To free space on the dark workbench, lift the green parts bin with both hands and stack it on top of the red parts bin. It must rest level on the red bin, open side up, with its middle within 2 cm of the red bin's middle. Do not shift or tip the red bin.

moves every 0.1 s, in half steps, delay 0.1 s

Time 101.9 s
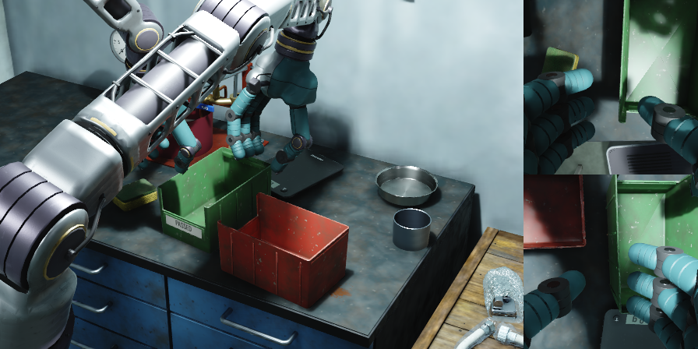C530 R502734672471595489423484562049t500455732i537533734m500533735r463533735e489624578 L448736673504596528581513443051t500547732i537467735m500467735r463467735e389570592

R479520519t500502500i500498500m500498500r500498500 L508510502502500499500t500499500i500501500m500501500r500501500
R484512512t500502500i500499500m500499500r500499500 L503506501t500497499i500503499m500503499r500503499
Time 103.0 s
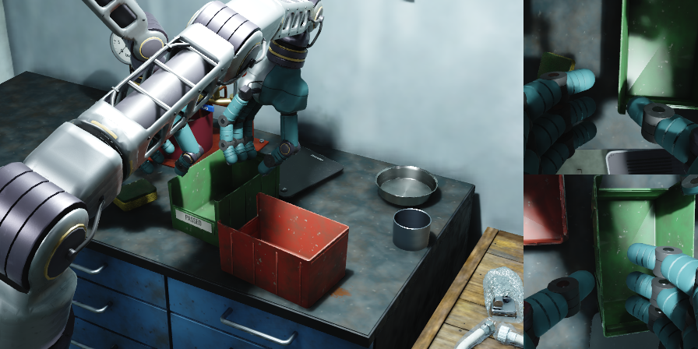C530 R498739677471595490424483563038t500465732i537532735m500532735r463532735e486631582 L450739674504596529581513443037t500535731i537469735m500469735r463469735e392573593

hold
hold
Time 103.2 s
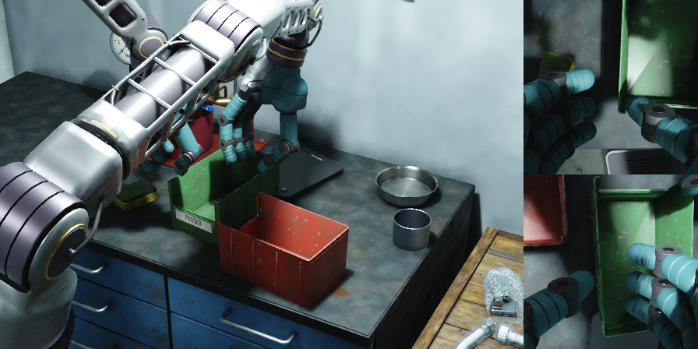C530 R498738677471595490424483563038t500465732i537532735m500532735r463532735e486630581 L450738674504596529581513443038t500535732i537468735m500468735r463468735e392572592

R497498495
hold
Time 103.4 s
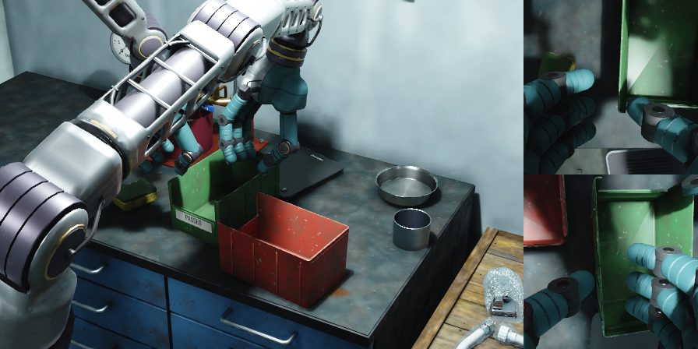C530 R498738677471595490424483563038t500465732i537532735m500532735r463532735e486630581 L450738674504596529581513443038t500535732i537468735m500468735r463468735e392572592

R499502498502500492500 L502504503505502493500
R502512503507498480500t500501500i500499500m500499500r500499500 L509514511510504482500i500501500m500501500r500501500
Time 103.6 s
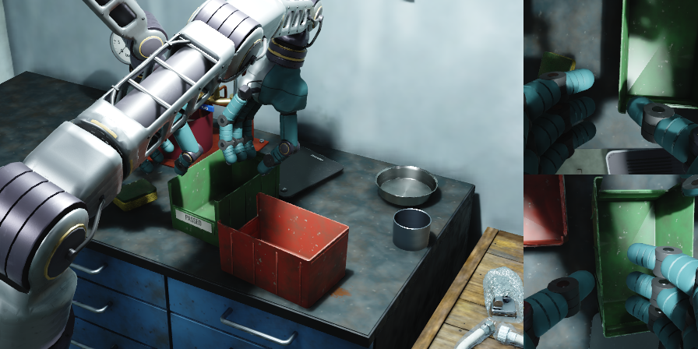C530 R498738676471595490424483563038t500465732i537532735m500532735r463532735e486630581 L450738674505596529581513443038t500535732i537468735m500468735r463468735e392572592

R504520507511498471500t500505500i500495500m500495500r500495500 L511526515513504474500t500496500i500505500m500505500r500505500
R508524509513498467500 L515532517513506471500
